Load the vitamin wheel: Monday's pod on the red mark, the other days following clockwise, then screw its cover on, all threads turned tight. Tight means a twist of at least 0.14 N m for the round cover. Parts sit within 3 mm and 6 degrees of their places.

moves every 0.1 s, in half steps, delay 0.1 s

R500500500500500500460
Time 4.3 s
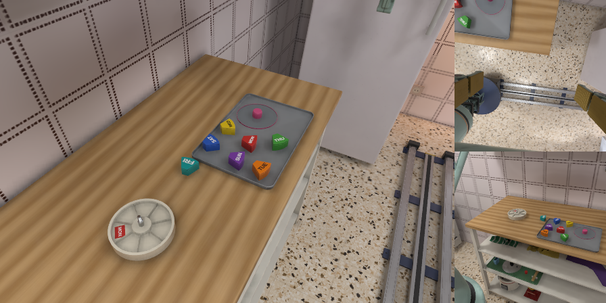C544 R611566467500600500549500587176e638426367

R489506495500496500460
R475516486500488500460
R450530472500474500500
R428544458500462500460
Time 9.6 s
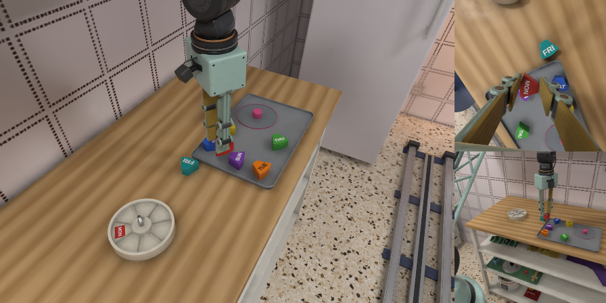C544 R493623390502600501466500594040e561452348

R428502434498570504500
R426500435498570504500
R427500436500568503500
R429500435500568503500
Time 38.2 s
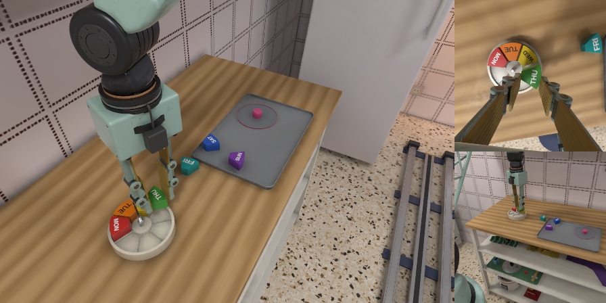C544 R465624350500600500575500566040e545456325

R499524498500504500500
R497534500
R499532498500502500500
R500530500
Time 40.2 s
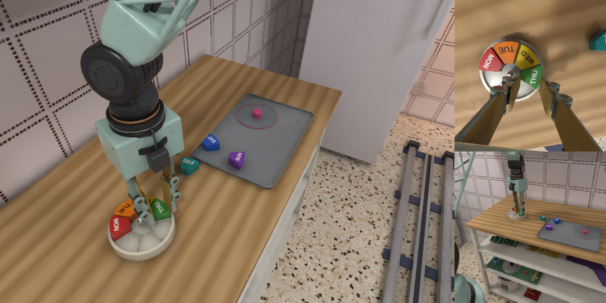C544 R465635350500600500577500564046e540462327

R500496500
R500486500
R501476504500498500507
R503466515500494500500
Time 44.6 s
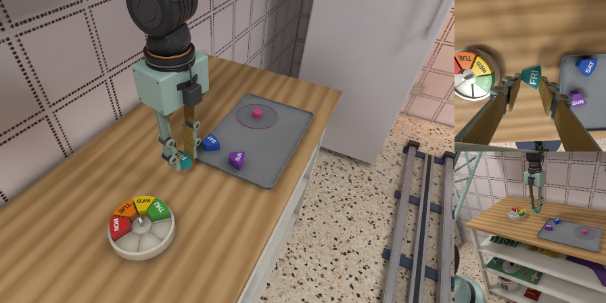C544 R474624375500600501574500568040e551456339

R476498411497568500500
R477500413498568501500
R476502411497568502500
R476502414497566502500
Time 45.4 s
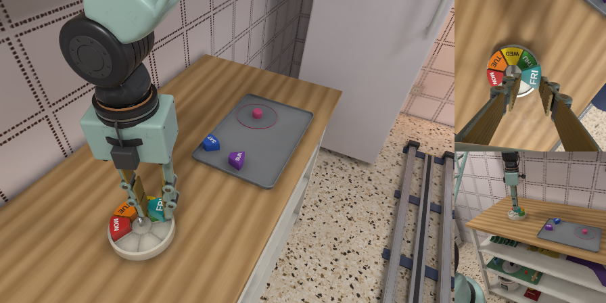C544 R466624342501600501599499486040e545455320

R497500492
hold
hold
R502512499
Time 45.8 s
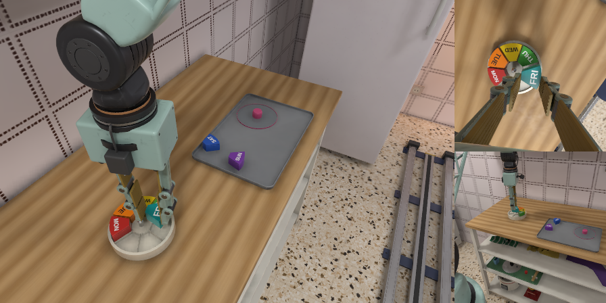C544 R465624341500600500598500482040e545455320

R500524497500502500500
R499534498
R500532500
R500528500
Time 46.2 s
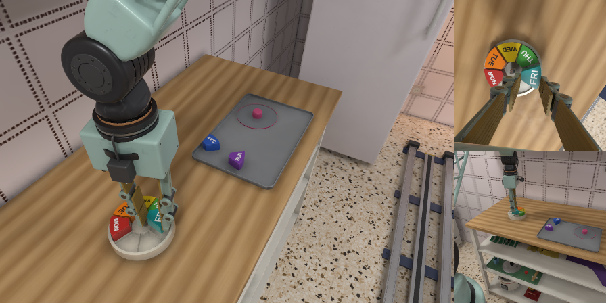C544 R465630340500600500598500481040e542458320

R500524500
R500518500
R502514499
R502510499
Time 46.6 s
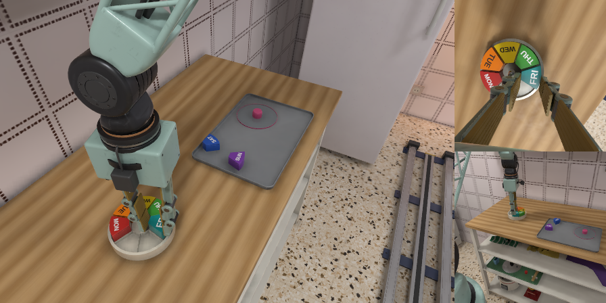C544 R465635340500600500598500481040e540461321

R500508500
hold
hold
R500502500500500500510
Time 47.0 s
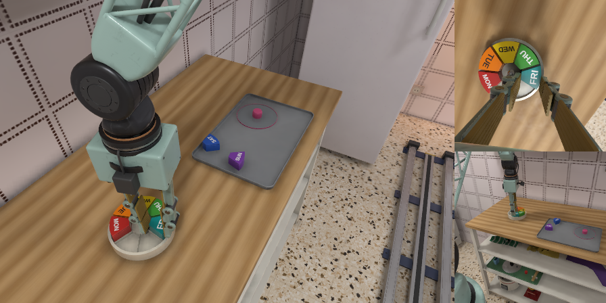C544 R465635340500600500598500481040e540461321

R500502500500500500506
hold
hold
R498492501
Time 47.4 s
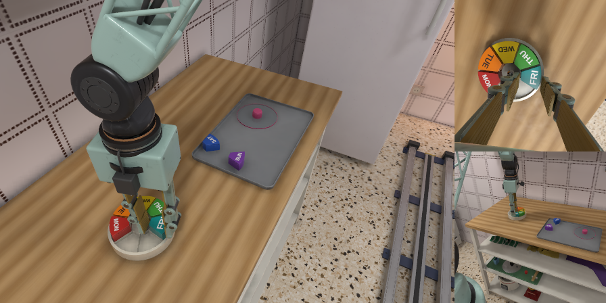C544 R465636340500600500598500481046e540461321

R498482501
R502472506500498500507
R507466517500494500500
R519470543500486500500
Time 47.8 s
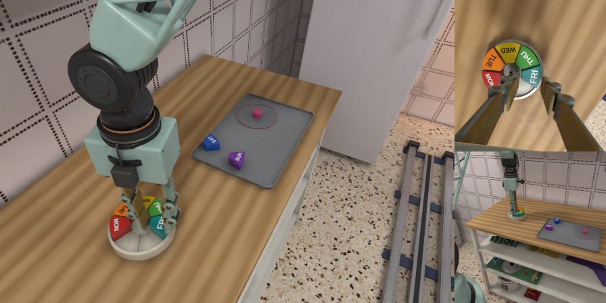C544 R466630342500600500599500483048e542458321

R529484575500476500500
R539496603500468500500
R543500619499462498500
R548500626502460499500
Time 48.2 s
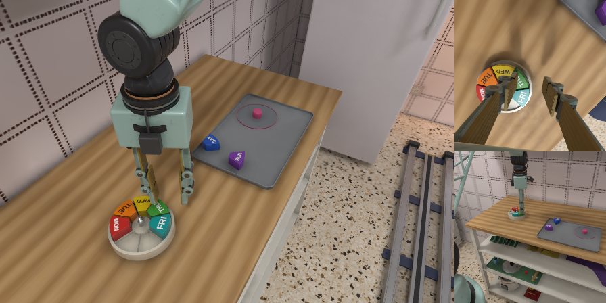C544 R473628362499600499600501506053e548457333

R549500627502460499500
R551500626502460499500
R549502627502458499500
R547508624504460499500
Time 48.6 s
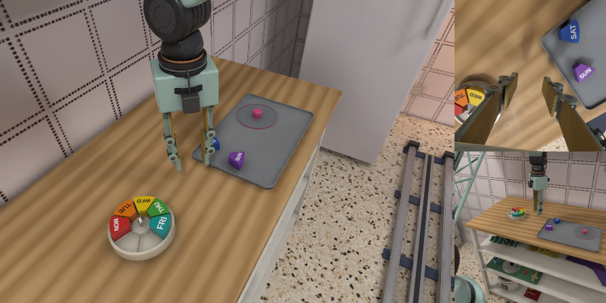C544 R484628389500600498593501536053e554458350

R545516618504462499500
R538518598504468499500
R528518573504478499500
R515508541504488499500
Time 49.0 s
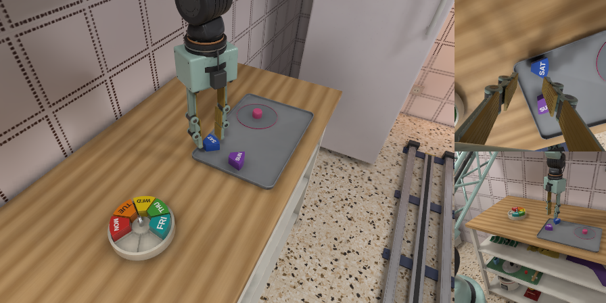C544 R492631410499600498582502557053e559462363

R506506515
hold
hold
R500500500
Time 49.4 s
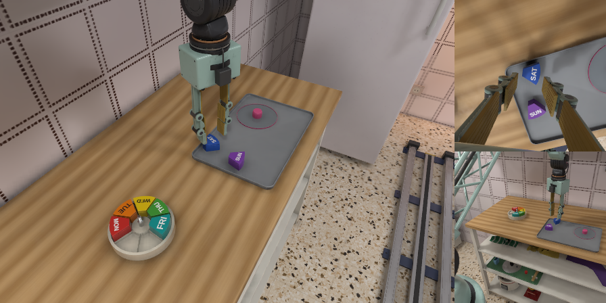C544 R492632412500600499581501558053e559463364

R500506500502498499500
R500514500
R498524501
R500526500
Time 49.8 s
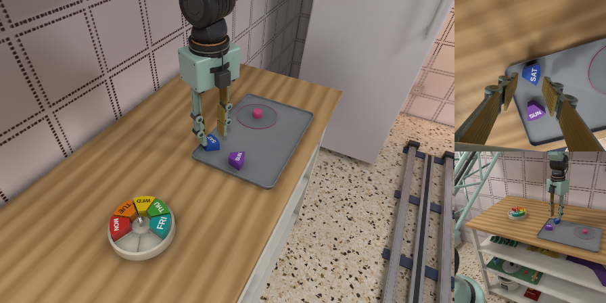C544 R492635412500600500581500559053e557464364

R500524500
R500518500
R500512500500500500460
R500506500500500500460
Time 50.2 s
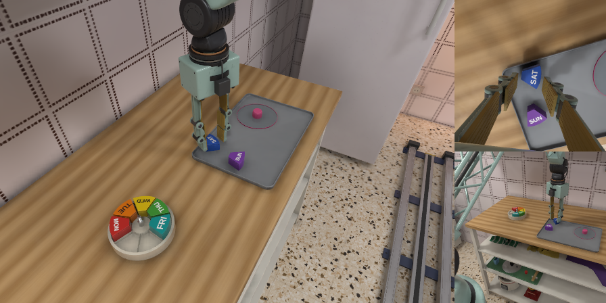C544 R492639412501600500581500559053e556467365

R500502500501500502460
R500502500501500502460
R500502500500500500490
R500502500499500498490
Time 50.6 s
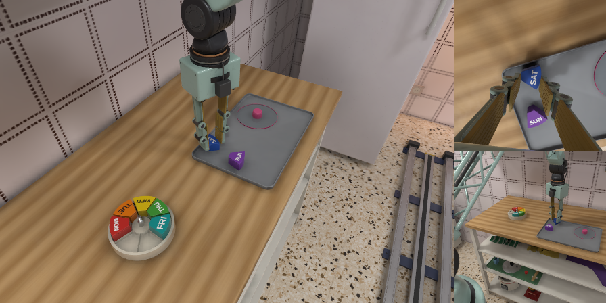C544 R492639412500600500581500559040e556467365

R500502500500500500490
hold
hold
hold
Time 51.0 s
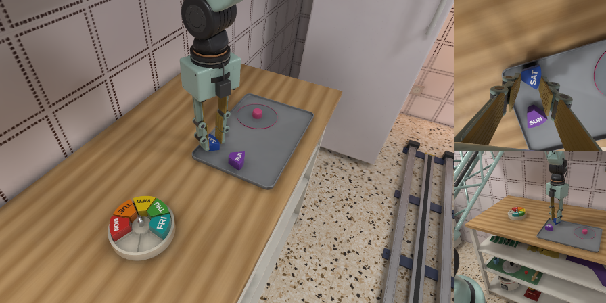C544 R492639412500600501581500559040e556466365

hold
R500488500
R499474498
R497452492499504498500
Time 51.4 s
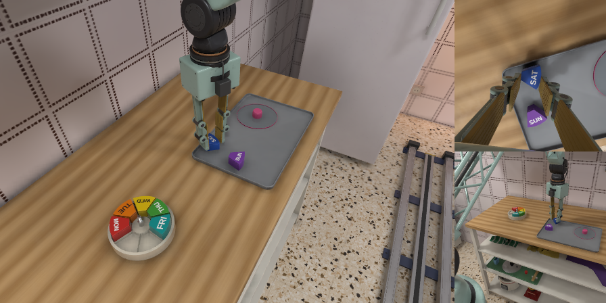C544 R492637412500600501581500559040e557465364

R492440481499512498500
R478440452499530498500
R464452422499548498500
R455472402499560498500
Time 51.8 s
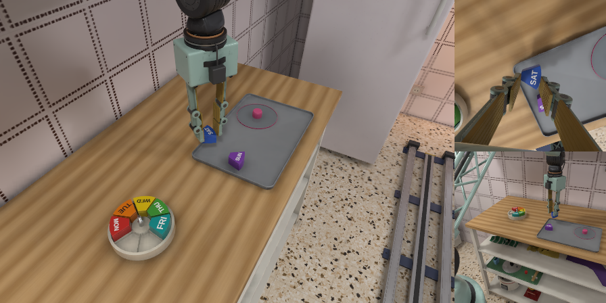C544 R488625402500600500591500540040e559458356

R453488396499564498500
R450498396498566501500
R452500394498566501500
R452500394497566502500
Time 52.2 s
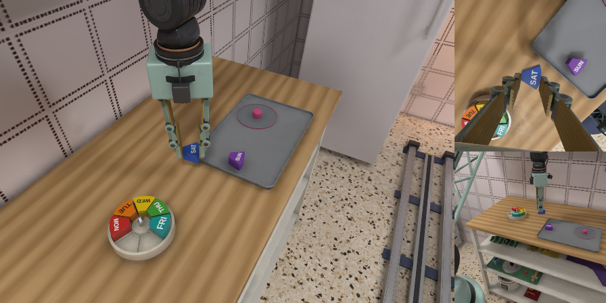C544 R478623380501600502600500493040e553456342

R452500394497568502500
R453500393497568502500
R453500396498566501500
R454502398497564500500
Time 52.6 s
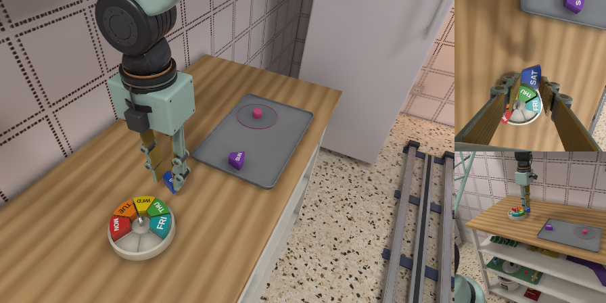C544 R468623357500600502584501445040e547456329

R454504398496564501500
R454504400497562502500
R464502422498548504500
R477502450498532501500
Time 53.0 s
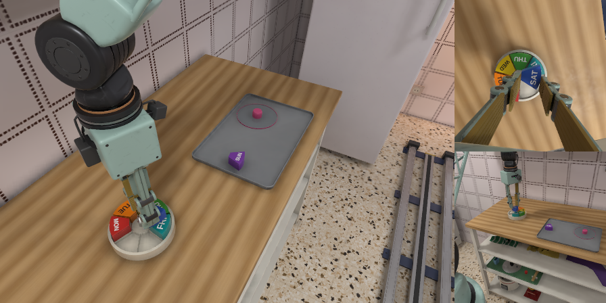C544 R459624337501600501553501415040e541458317

R491502477497516502500
hold
R501500502
hold
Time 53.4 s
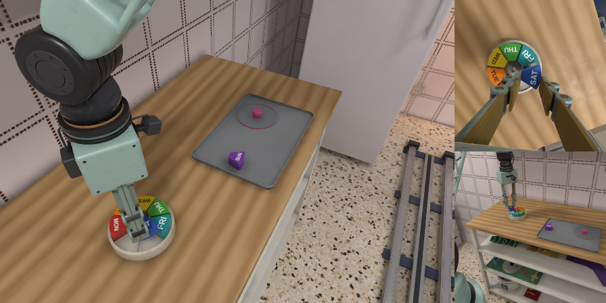C544 R458624334500600500547500412040e541458316

R498502501
R500512503500502500500
R501524502
R501534502
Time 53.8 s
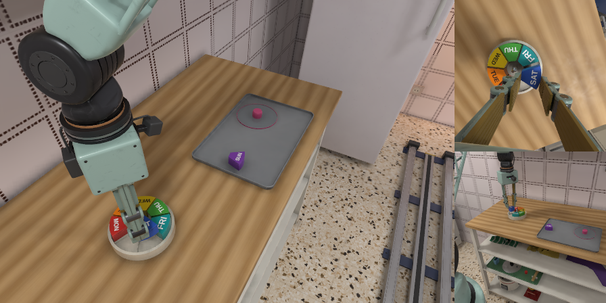C544 R458627335500600500546500411040e540460316

R500532500
R498528501
R500522500
R500518500
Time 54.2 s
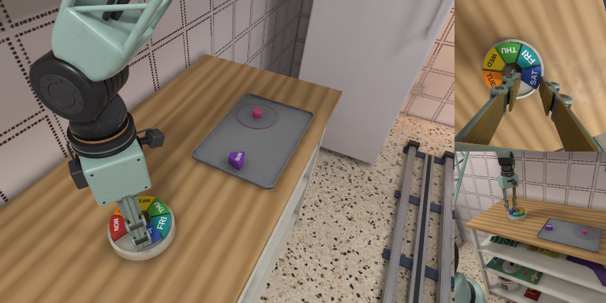C544 R457633335500600500546500411040e537463317

R500514500
R500510500
R498512501
hold
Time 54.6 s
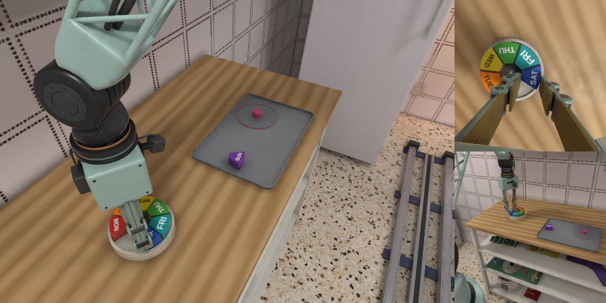C544 R458635334500600500546499411040e536464317

hold
R500500500500500500500
hold
hold
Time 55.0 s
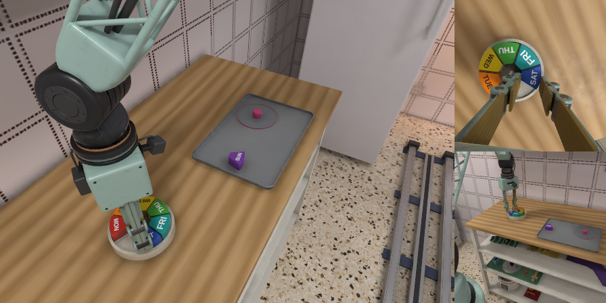C544 R458635334501600499546499411040e536465317

hold
hold
R500500500500500500510
R500500500500500500506
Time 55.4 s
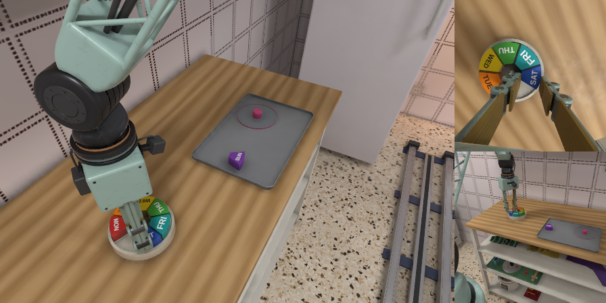C544 R458635334501600500546499411040e536465317

hold
hold
R500496500
R500484503
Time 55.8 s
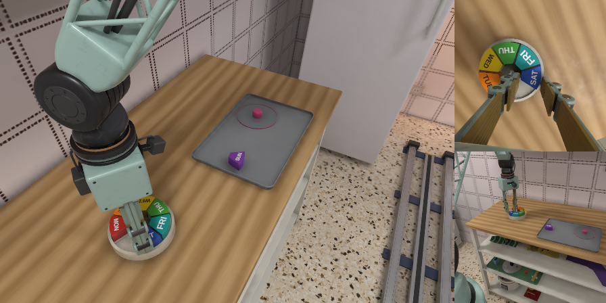C544 R458635334501600500546499411046e536464317

R501474504501498502507
R505466507501490502500
R512472513500476500500
R520484525500458500500
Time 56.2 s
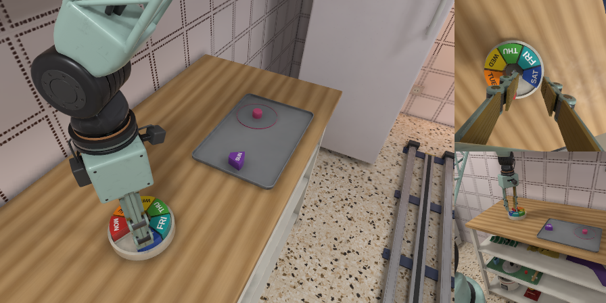C544 R459629336500600500553500415053e540460317

R526496533500442500500
R530500538500432500500
R533500540500428497500
R535500542500428497500
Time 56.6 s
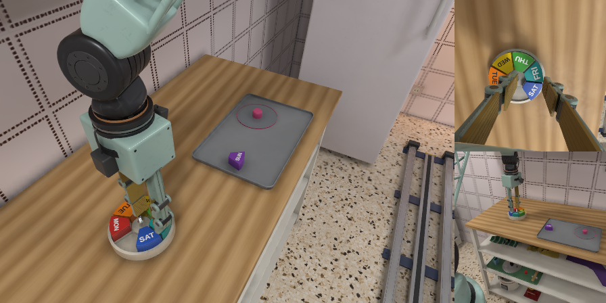C544 R465628344500600500586500450053e543458322

R533500540500428500500
R535500542500428500500
R535498542502428499500
R533500543502428499500
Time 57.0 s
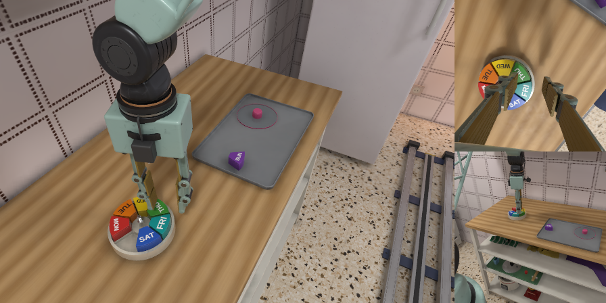C544 R472628353499600500600501501053e547455328

R535500542502428499500
R535500542502428499500
R533500540502428499500
R533500540502428499500
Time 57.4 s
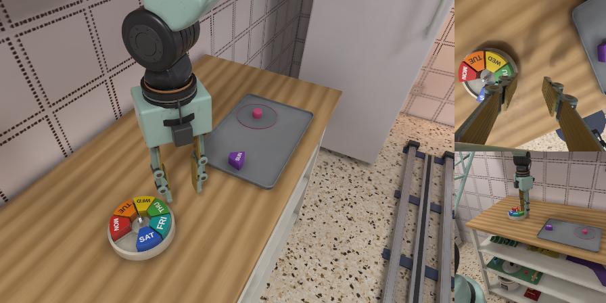C544 R479628361499600500585501553053e551454333

R533500543502428499500
R535498542502428499500
R535500542500428497500
R533500540500428497500
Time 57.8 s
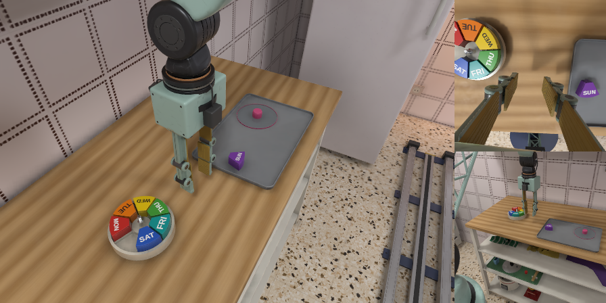C544 R487628370499600499546501589053e555452339

R533500543502426499500
R535500542502426499500
R535500542502428499500
R533502540502428499500
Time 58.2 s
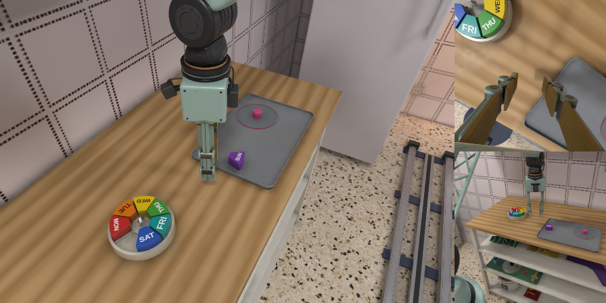C544 R494628379500600499493501600053e559451344

R535500542502428499500
R535498542502428499500
R532502541502428499500
R533502540502428499500
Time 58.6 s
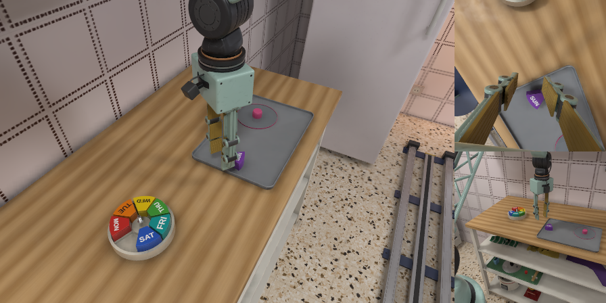C544 R501628388500600500442500582053e563451350

R533506540502430499500
R533512540500432500500
R527518535500442500500
R520516525502458499500
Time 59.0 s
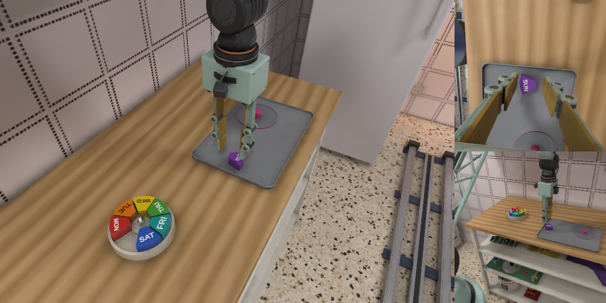C544 R508631396500600499410500544053e566452356

R512510513502474499500
R506504505502488499500
R501502502
hold
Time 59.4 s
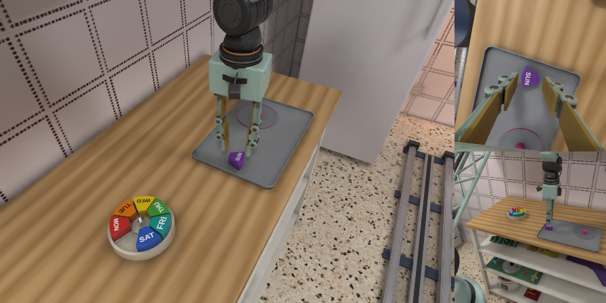C544 R509632398500600499406500533053e566452357

hold
R500508500
R500518500
R500524500
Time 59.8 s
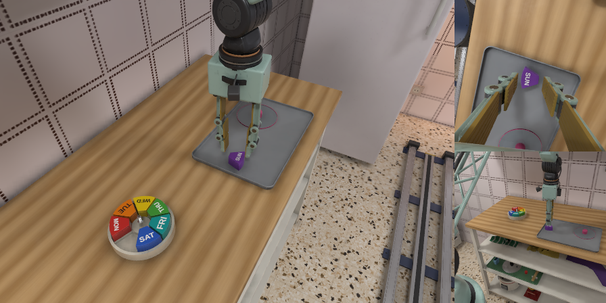C544 R509634398500600500406500533053e565454358

R500522500
R500520500
R500516500501500502460
R500508500501500502460
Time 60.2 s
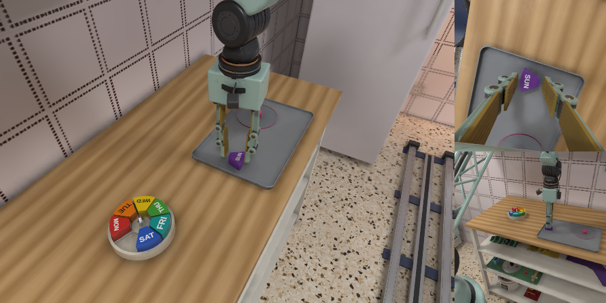C544 R509638398500600500406500533052e563456359

R500502500500500500460
R500502500500500500460
hold
hold
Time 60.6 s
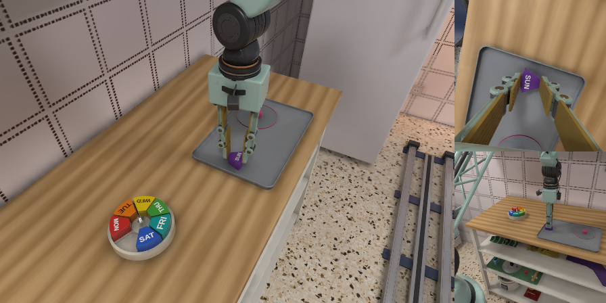C544 R509639398500600500406500533040e563456359

hold
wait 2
R500488500
R500474500
R495452493500506500500
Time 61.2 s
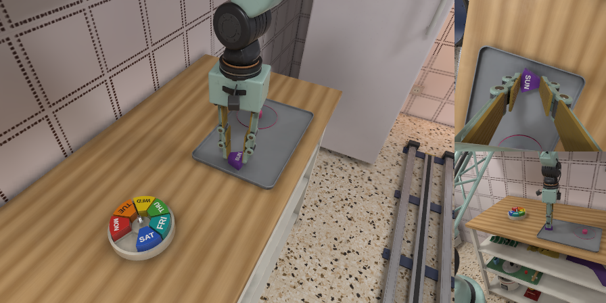C544 R509637398500600500406500533040e564455358

R484442484500512500500
R462440461499528498500
R441452439499546498500
R427472422499558498500
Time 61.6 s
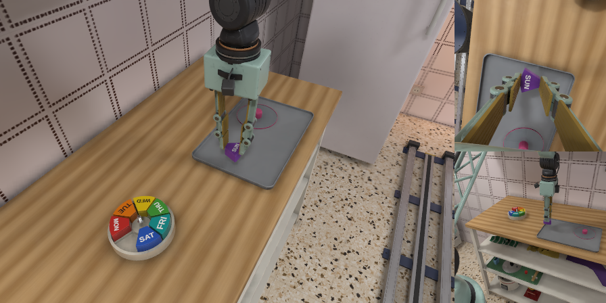C544 R504625393499600500412499548040e565449350

R420488415499562498500
R418500413498562501500
R418502413498564501500
R418500413498564504500
